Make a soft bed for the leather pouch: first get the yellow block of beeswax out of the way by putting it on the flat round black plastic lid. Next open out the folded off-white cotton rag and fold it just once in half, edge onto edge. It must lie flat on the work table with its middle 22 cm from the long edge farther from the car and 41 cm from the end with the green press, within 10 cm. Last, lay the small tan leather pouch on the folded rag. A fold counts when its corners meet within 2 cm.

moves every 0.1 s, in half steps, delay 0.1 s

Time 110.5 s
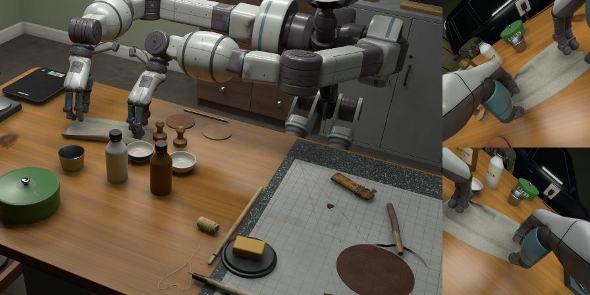C533 R403723638500600498479498402033t521532654i530584655m506585655e442678772 L452727628500600499528501596039t522472653i530413654m506413654e566666608

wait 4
L502498500
L502498502
L500496502
L500494504
L502494504
L502494504
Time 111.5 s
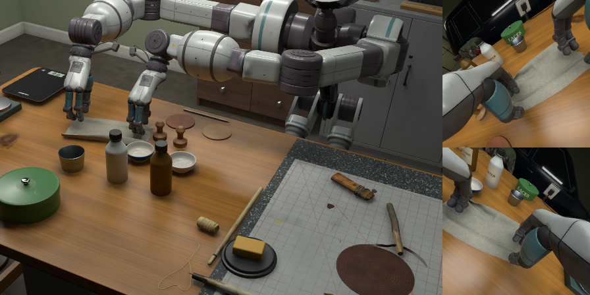C533 R403723638500600498479498402033t521532654i530584655m506585655e442678772 L452726628500600499528501596039t522472653i530413655m506412654e566665608

L502492504
L500492504
hold
L500498502
hold
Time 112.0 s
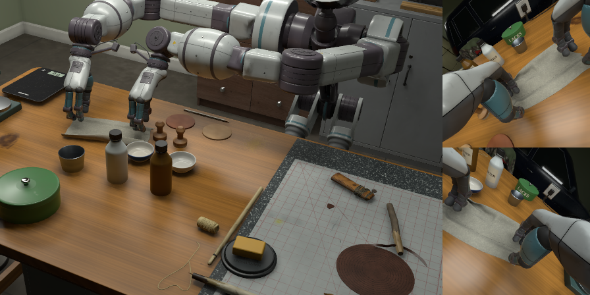C533 R403723638500600498479498402033t521532654i530584655m506585655e442678772 L453724629500600499528501596039t522472653i530413655m506412654e566665608

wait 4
L502500500
hold
hold
hold
L498498498t500496500i500503500m500503500
R500502502 L497498494t500495500i500504500m500504500
L497498494t500498500i500501500m500501500
